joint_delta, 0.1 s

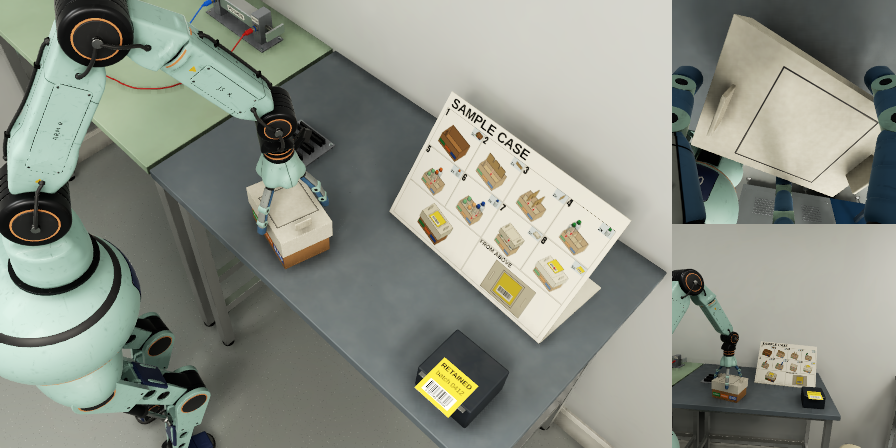R joints 19 19 117 6 37 74, 396 -136 93, 1 2 -100, -13 -99 -2, 142, tips 0 -82 147, 71 41 147, -71 40 147. Torso joints 287. Base. Camera -41 -926 1217, 35 48 -80, 80 -60 -1

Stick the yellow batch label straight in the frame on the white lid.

R506485495503519493500t500500500i500500500m500500500 B500500500
